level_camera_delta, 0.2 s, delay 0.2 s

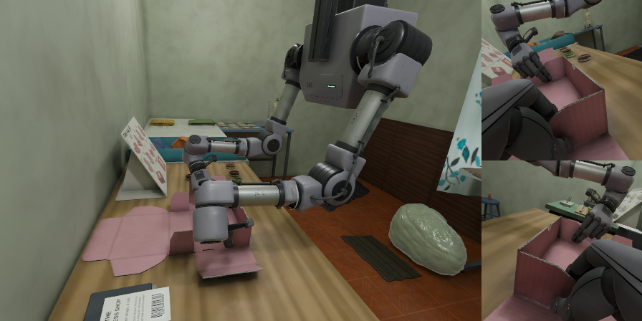R -70 450 859, 38 92 -12, 21 -21 -95, 0, tips 16 41 123, 21 53 126, 5 53 125, -12 43 55, -28 40 51. L -8 450 623, 28 92 29, 28 21 -94, 0, tips 16 -40 123, 21 -52 125, 5 -51 125, -12 -43 55, -28 -40 51. Base. Camera 1256, 2 31 95, 100 -6 0

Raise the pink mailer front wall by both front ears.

R499503500500500501501t501513495i499491496m500492496r500500500l500500500 L499504500499500501500t500487495i499509496m500507496r500501501l500499500 B500500500
